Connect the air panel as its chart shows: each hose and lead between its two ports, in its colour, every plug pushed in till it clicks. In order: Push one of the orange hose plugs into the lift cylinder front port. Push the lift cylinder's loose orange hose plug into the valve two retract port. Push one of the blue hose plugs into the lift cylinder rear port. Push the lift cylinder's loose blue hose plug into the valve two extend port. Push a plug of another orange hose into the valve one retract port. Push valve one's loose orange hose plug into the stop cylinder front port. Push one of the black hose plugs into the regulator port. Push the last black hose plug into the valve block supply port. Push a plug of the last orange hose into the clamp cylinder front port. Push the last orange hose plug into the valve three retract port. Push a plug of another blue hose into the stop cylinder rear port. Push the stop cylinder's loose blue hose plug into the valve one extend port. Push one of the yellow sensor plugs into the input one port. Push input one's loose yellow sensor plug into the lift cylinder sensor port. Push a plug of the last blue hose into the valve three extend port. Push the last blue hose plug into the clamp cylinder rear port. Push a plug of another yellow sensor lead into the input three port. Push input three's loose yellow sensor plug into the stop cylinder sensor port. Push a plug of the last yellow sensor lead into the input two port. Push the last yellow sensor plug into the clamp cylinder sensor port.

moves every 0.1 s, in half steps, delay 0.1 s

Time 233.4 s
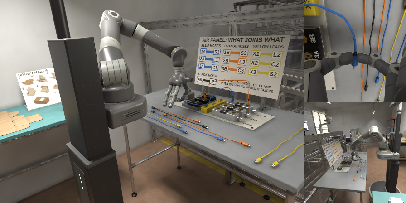C519 R533610558502600492415497447005t500485657i530608670m500513660r470600674e445496554

R503420508489560496500
R503422508488560497500r500497501
R504432509488560497500
R507450510487562500500
R508492514487562502500
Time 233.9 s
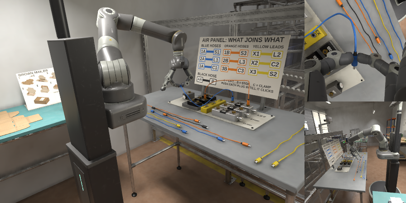C519 R533590560499598482400499502005t500485657i530608670m500513660r470595676e442492551

R511532522487560502500
R512560526488560504500
R511570524491560504500e561554535
R511574522491560504500
R511576522492556506500
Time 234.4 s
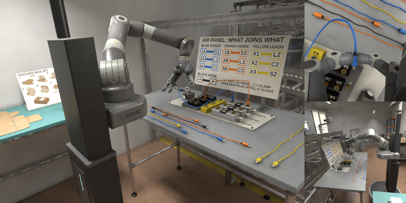C519 R536602566483596476418500558005t500485657i530608670m500513660r470595676e455502558

R513572520495544506500
R514568515498530504500
R510560510500514500500
R510550510
R509532508
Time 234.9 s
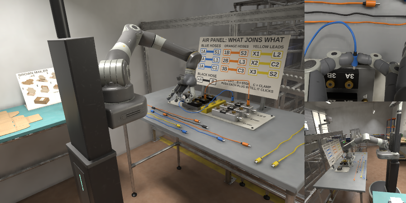C519 R538621570473594478439501579005t500485657i530608670m500513660r470595676e469514563

R509516506
R508502504503500498500
R505494504506500495500
R508488507508500491500
R512482509510500487500
